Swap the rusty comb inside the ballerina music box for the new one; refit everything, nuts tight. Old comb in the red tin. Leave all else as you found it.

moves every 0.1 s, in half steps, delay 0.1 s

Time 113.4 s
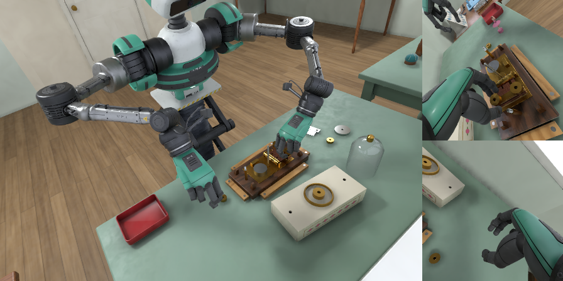C539 R475629354500600500557500418038t515520624i523574625m506573625r490540566l479539559e380576401 L537650406500600501587499550026t515474625i524433626m506432626r490460566l479461560e567590499

L498500501500606500500
L498498501500596500500
L498498501502560499500
hold
Lt501500500
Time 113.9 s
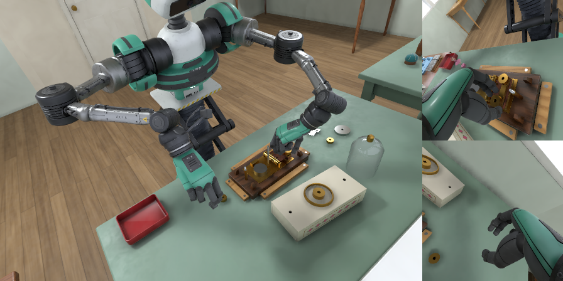C539 R475629354500600500557500418038t515520624i523574625m506573625r490540566l479539559e380576401 L536650406499600500598501479026t514474625i524433626m506432626r490460566l479461560e553594479

L501500502499500498500
hold
hold
L500500500502498499500t500495500i500505500m500504500
L500500500500496500500t500494500i500506500m500506500
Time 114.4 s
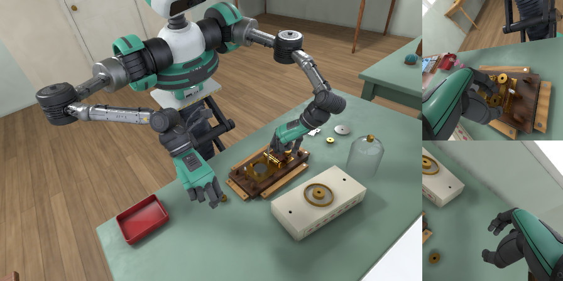C539 R475629354500600500557500418038t515520624i523574625m506573625r490540566l479539559e380576401 L536650406500600500598500479026t515474625i524433626m506433626r490460566l479461560e552594479

L500500500500494500500t500499500i500507500m500506500e505492504
L500500500500494500500i500507499m500506499e505492504
L500498500500496500500i499502499m500506499e503496505
L500500500500488500500m500503499
L503500500499452498500t501490498i499505499r500500499l500500499
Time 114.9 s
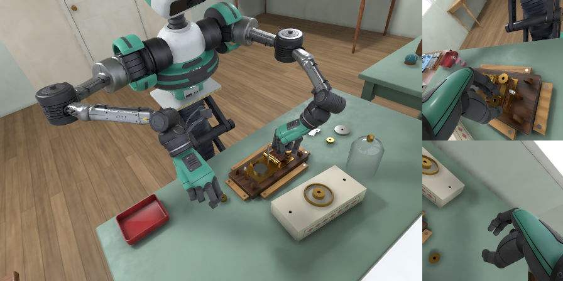C539 R475629354500600500557500418038t515520624i523574625m506573625r490540566l479539559e380576401 L536650406500600500598500483019t515474625i524439626m506440626r490460566l479461560e553593479

L503500500499414498500t501485496i499507498m500504498r500500497l500500497
L504498502500394500500t502484496i499508498m500505498e569492598
L502498503498390501500t503484496i498509497m499507497r500500497l501500497
L501498502498396501500t504483495i498510497m499508496r500500497l501499497
L501498502498406501500i498511496m499509496r500500497e530458560
